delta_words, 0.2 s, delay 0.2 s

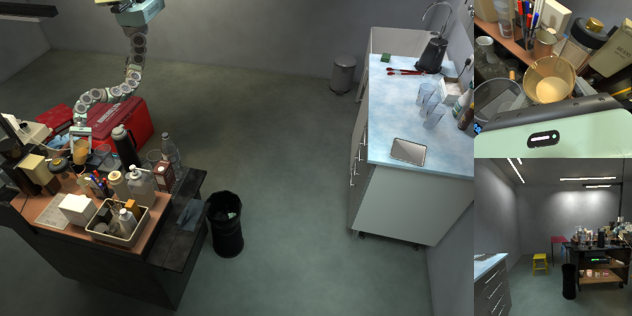R -956 1234 1272, 8 57 -82, -79 -47 -40, 79. Base. Camera 2230, -4 72 69, 100 5 0

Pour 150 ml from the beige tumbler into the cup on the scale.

R right 22 up 15 away 13 tipnear 6 cw 2 tipleft 12 close 10 B500500500
